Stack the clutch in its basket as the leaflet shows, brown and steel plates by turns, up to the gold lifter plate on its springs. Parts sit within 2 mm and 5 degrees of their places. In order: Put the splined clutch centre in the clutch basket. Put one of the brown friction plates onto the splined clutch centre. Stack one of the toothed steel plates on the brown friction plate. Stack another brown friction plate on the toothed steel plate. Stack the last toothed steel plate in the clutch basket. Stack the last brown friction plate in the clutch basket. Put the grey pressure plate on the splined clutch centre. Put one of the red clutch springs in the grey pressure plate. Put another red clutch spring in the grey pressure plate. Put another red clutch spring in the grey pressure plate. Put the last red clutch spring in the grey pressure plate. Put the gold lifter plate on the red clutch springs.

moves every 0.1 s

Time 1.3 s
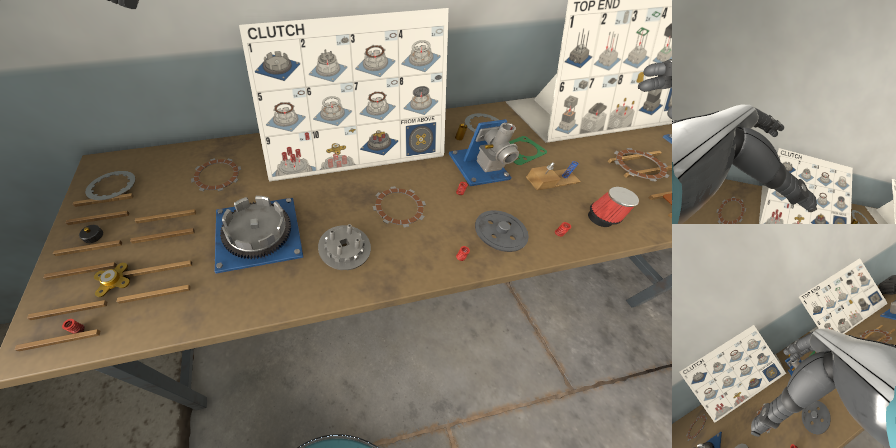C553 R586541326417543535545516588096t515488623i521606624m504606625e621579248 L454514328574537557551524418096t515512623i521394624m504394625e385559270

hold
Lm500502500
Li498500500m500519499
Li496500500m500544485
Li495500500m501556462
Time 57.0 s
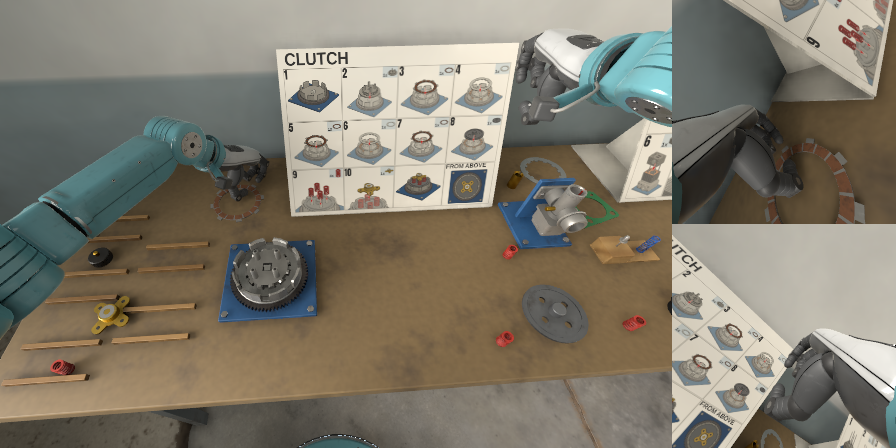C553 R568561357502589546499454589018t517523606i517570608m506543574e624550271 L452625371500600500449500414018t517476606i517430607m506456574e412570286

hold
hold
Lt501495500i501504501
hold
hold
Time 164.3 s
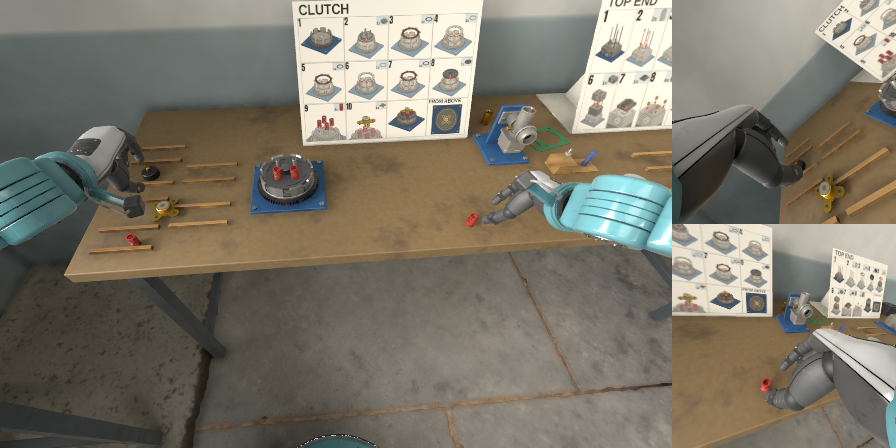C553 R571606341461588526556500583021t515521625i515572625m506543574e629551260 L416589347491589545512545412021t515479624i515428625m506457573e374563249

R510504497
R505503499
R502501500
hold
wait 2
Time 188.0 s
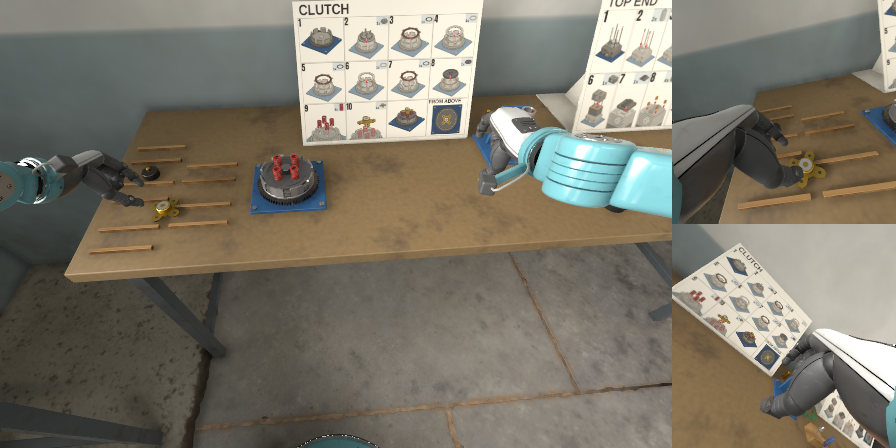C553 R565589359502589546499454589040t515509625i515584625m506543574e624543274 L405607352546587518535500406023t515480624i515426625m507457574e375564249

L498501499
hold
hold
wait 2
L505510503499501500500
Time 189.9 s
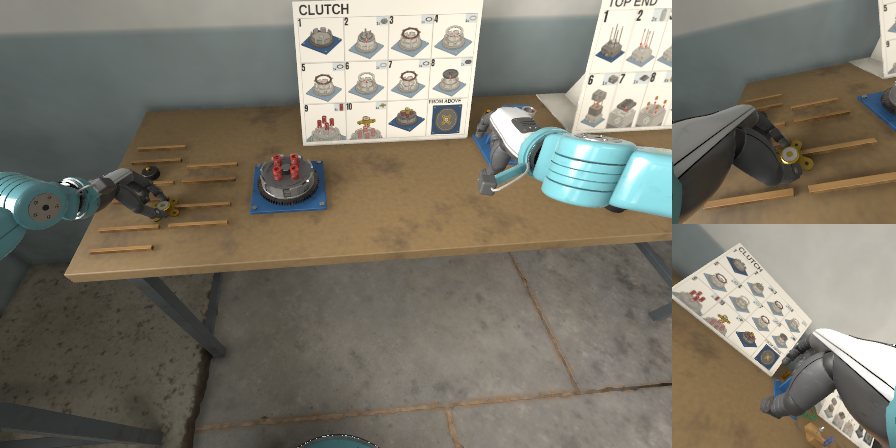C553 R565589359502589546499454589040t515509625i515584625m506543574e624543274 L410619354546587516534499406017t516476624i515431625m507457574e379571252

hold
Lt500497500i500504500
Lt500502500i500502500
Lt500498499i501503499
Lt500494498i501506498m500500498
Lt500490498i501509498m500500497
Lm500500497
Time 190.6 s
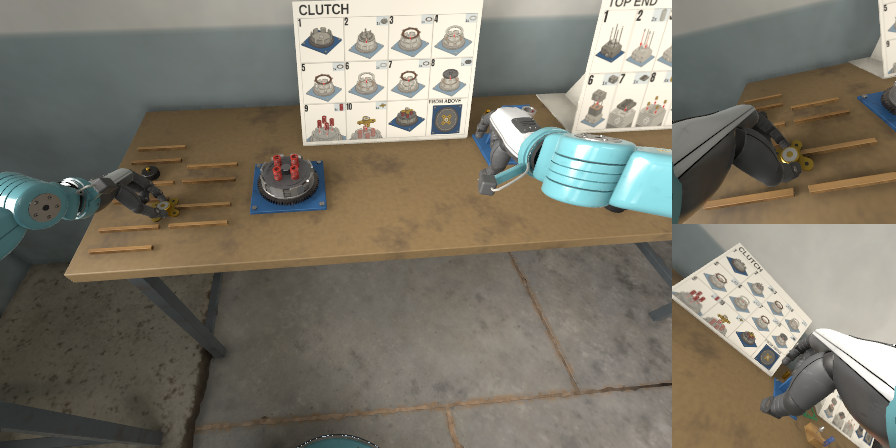C553 R565589359502589546499455589040t515509625i515584625m506543574e624543274 L410619354546587516534499406013t515474624i516435625m507457572e379571252

Lm500500497
Lt501491499i501509498m500500497
Lt501490498m500500497
Lm500500497
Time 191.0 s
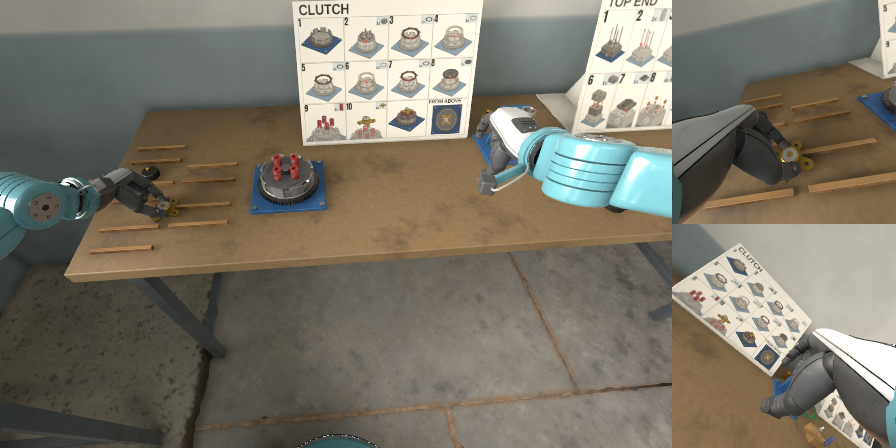C553 R565589359502589546499454589040t515509625i515584625m506543574e624543274 L410619354546587516534499406012t515473624i515435625m507457568e379571252

hold
L500495500m500500497
L500485500e495491500
L505475502
L514469504500501500500m500499498
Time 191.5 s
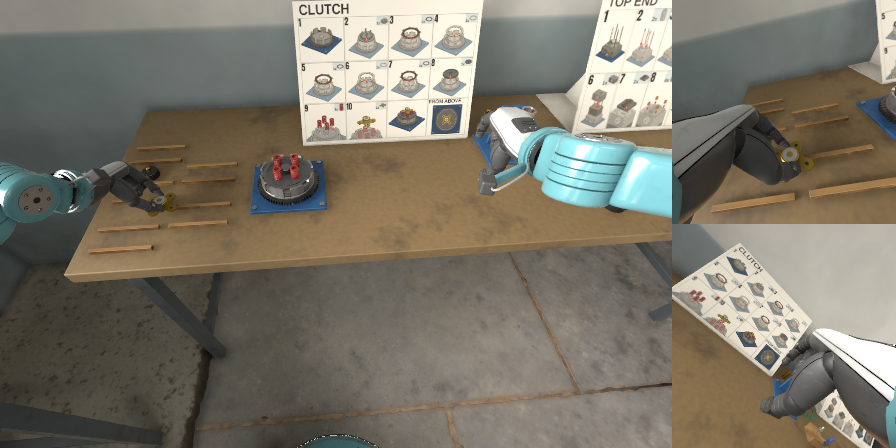C553 R565589359502589546499455589040t515509625i515584625m506543574e624543274 L411614354546587516534500406012t515473624i515435625m507457565e378568252

L526467508500503500500
L538470512500506500500
L547474515500507500500
L550476516500506500500
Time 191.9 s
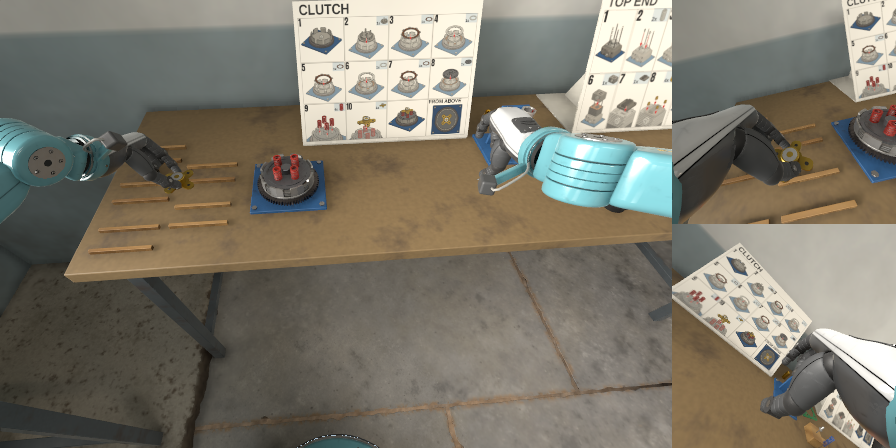C553 R565589359502589546499454589040t515509625i515584625m506543574e624543274 L423602357547587514529500404013t515473624i515435625m507456563e382568261

L551480516500506500500
L552486516500507500500
L553493516500507500500e529500530
L553499516500507500500e531500528
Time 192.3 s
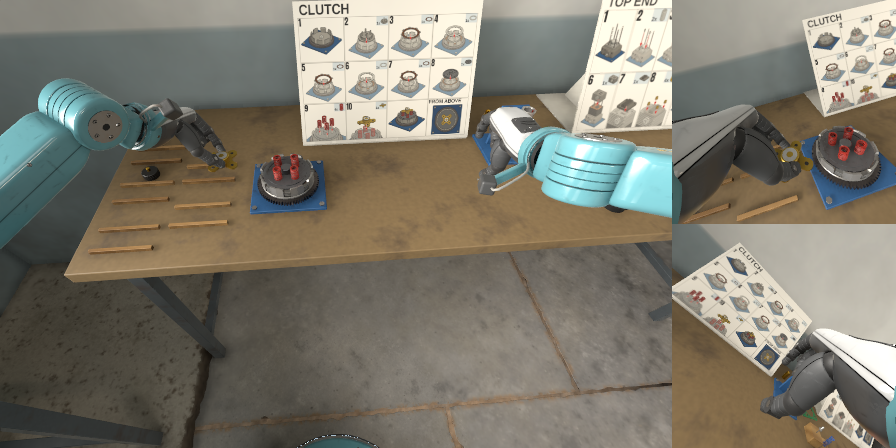C553 R565589359502589545499455589040t515509625i515584625m506543574e624543274 L447595365548587508518499402013t515473624i515435625m507456563e394568274

L552504516501507500500e534502526
L550508515501507500500e535502523
L541508512500505500500
L528505509500503500500
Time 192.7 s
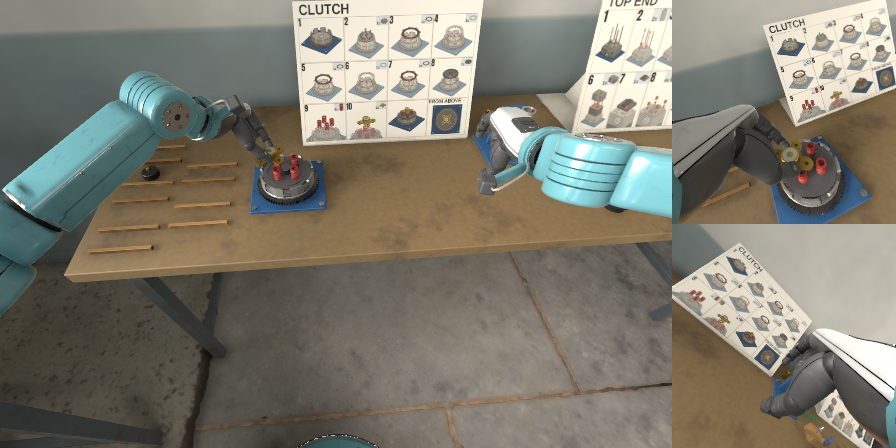C553 R565589359502589546499454589040t515509625i515584625m506543574e623543274 L468597371549587504509499400013t515473624i515435625m507456563e407569284

L516503505501502500500
L508501502
L503501501
hold
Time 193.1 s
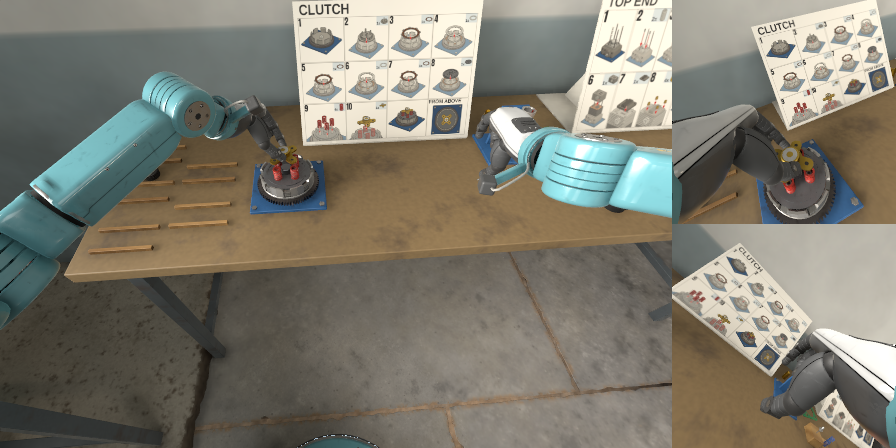C553 R565589359502589546499454589040t515509625i515584625m506543574e624543274 L472598373548587503507500400013t515473624i515435625m507456563e411569286

hold
L500499500
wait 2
L500501500500501499500
L500503499499502498500
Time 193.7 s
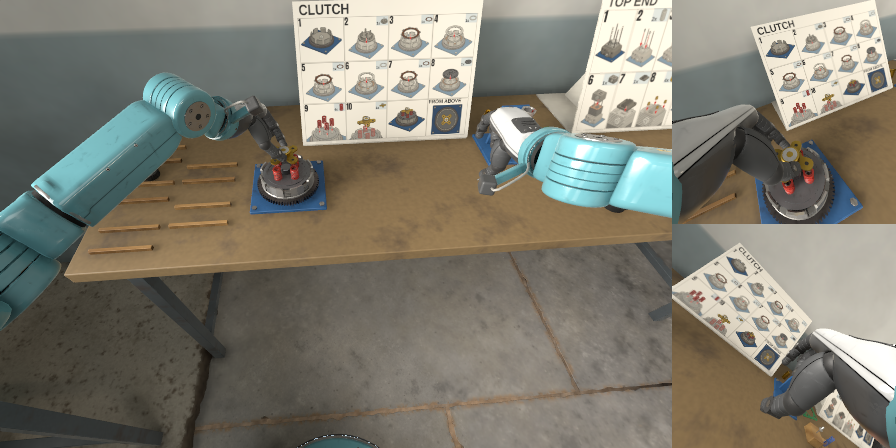C553 R565589359502589546499454589040t515509625i515584625m506543574e624543274 L473599373549587503506500400013t515473624i515435625m507456563e411569286

L500505499
L500506499500501499500
L501506499500501499500
L500506500
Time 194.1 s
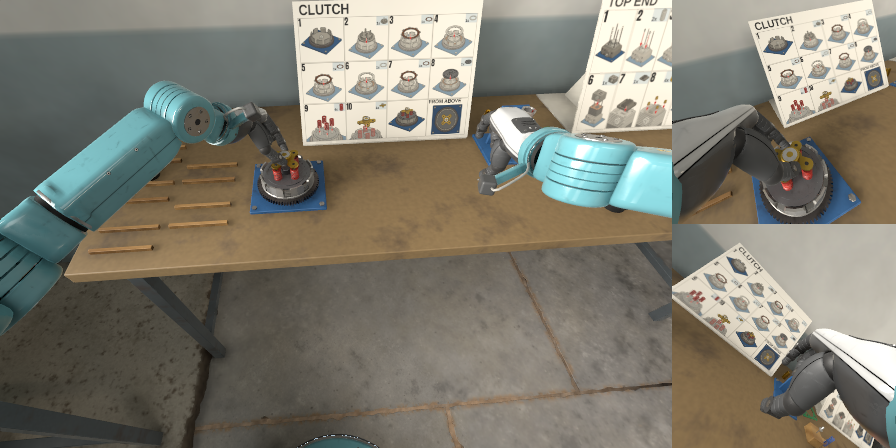C553 R565589359502589546499455589040t515509625i515584625m506543574e624543274 L473601372551586502505499400013t515473624i515435625m507456563e411570285

L500506500
L500506500
L500504500
Lt502491498m500499499
hold
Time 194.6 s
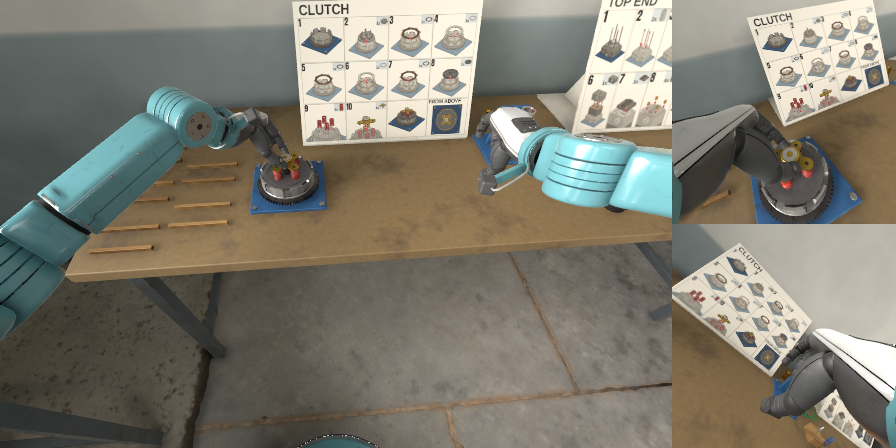C553 R565589359502589546499454589040t515509625i515584625m506543574e624543274 L473603372551586502504499400013t516473624i515435625m507455563e412571285

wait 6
Li501508498
Lt500496499i500504499
Lt500501500i500499500
hold
Lt500502500i500498500
Lt500502500i500498500
Lt500504500i500496500
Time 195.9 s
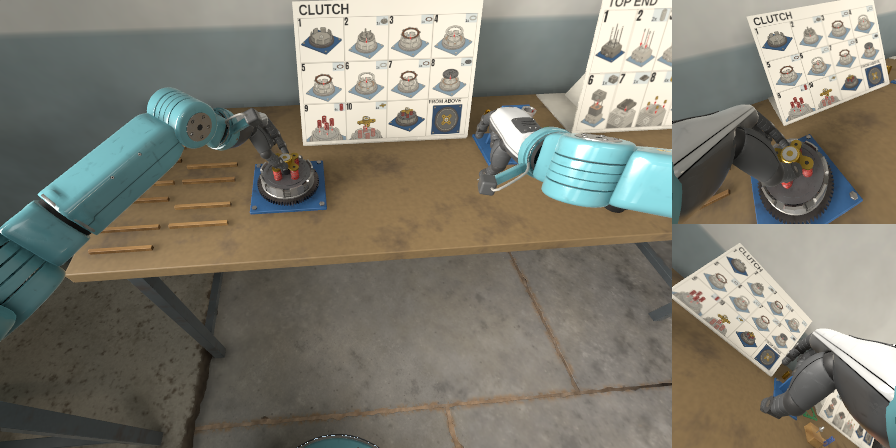C553 R565589359502589546499454589040t515509625i515584625m506543574e624543274 L473603372551586501504499400017t516476624i515432625m507455562e412571285

L500500500
Lt500502500i500497500m500501503
Li500498500m500501506
hold
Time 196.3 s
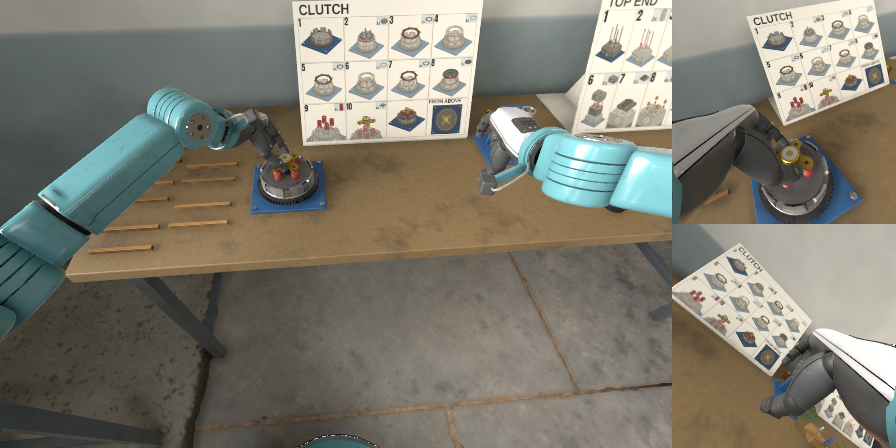C553 R565589359502589546499454589040t515509625i515584625m506543574e624543274 L473603372551586502504499400021t516478624i515429625m507456565e412571285

L498493500t499501500m499500506
L495485500m499500506
L488477500m500501505
L480473499
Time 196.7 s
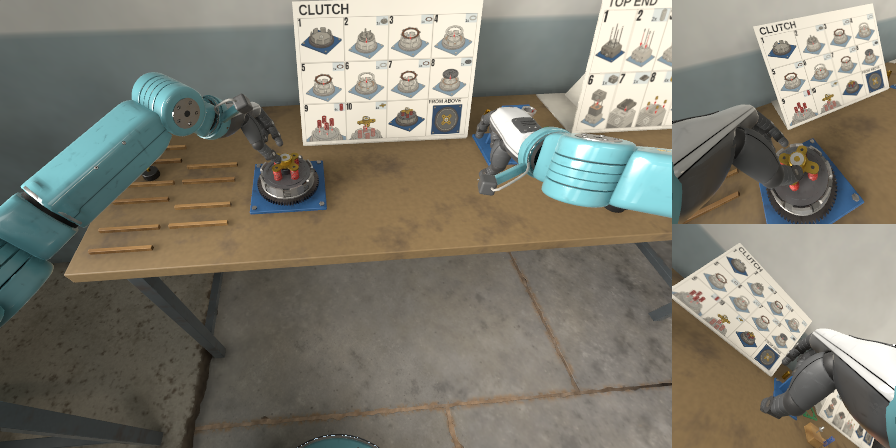C553 R565589359502589546499454589040t515509625i515584625m506543574e624543274 L470598372551586502505499400022t515479624i515428625m506456572e410569285

L472470498m500500502
L467468498
L463470498
L460476498
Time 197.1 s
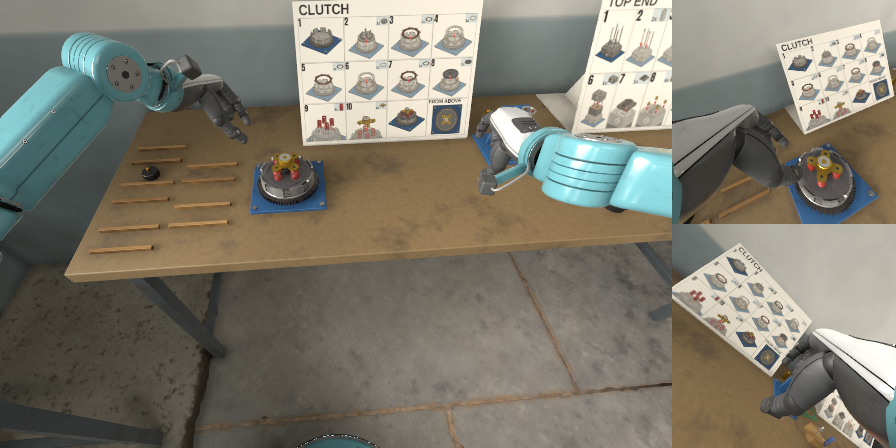C553 R565589359501589546499454589040t515509625i515584625m506543574e624543274 L455584371551586502505499400022t515479624i515428625m506456574e402563283

L464483498
L473489498
L485494499e491493496
L494498500
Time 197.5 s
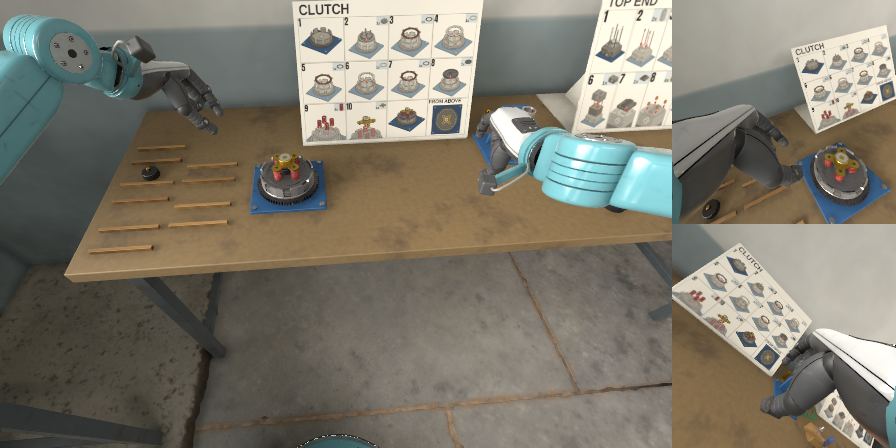C553 R565589359502589546499455589040t515509625i515584625m506543574e624543274 L445579371551586502505499400022t515479624i515428625m506456574e396560280

hold
hold
hold
hold
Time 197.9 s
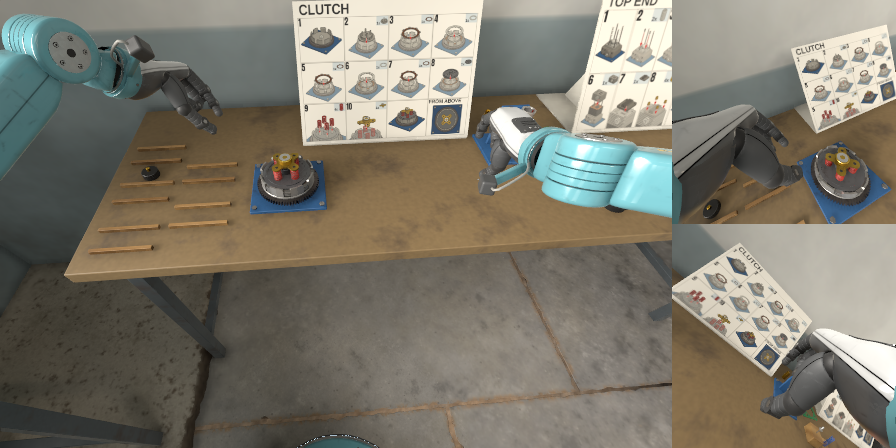C553 R565589359502589546499454589040t515509625i515584625m506543574e624543274 L445580371551586502505499400022t515479624i515428625m506456574e396560280

hold
hold
hold
hold
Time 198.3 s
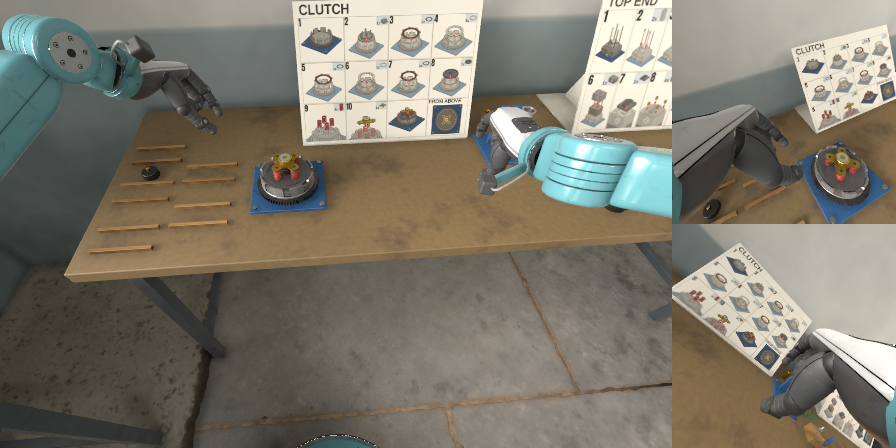C553 R565589359502589546499454589040t515509625i515584625m506543574e624543274 L445580371551586502505499400022t515479624i515428625m506456574e396560280

done
